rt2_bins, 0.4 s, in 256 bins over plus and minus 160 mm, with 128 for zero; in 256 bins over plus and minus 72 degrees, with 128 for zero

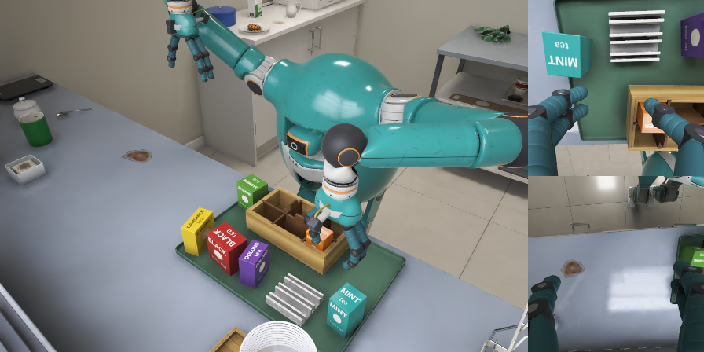R 307 -286 305, 0 0 -100, 0 100 0, 126, tips 0 -75 146, 12 74 147, -12 74 147. L 465 291 123, -1 0 -100, -6 -100 0, 65, tips 0 42 146, 12 -40 147, -12 -40 147. Base. Camera 951 548 688, -61 -54 -59, -65 76 -2

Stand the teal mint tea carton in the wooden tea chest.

0 128 128 128 128 128 128 0 128 128 128 128 128 128 128 128 128 164 176 117 127 127 124 121 128 128 128 128 128 128 128 128 128 128 128 128
